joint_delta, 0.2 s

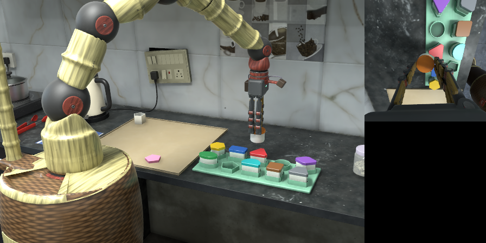R joints 28 30 28 72 1 51 -125, 626 -311 138, 0 1 -100, -99 -12 0, 54. Torso joints 258. Camera -731 -866 709, 79 51 -35, 53 -85 -5

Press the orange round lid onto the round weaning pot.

R549518492481493508456491
